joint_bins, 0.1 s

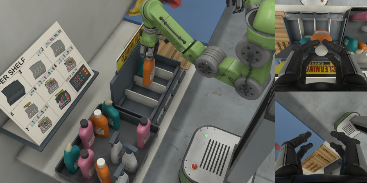R joints 63 -29 84 53 127 138 -71, 250 -538 212, 0 0 -100, -70 71 0, 50, tips 18 -33 146, 18 33 147, -18 33 147, -18 -33 146. L joints -12 -11 88 41 107 162 28, 499 111 307, 0 1 -100, 1 100 1, 5, tips 20 10 146, 18 -11 146, -18 -9 146, -18 11 146. Torso joints 833. Base. Camera 125 1020 1311, 26 -55 -79, -90 -43 0

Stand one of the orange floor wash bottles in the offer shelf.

128 128 128 128 128 128 128 101 128 128 128 128 128 128 128 128 128 128 128 128 116 138 122 124 125 131 137 0 127 129 129 128 127 129 128 127 129 128 129 129 128 128 128 128
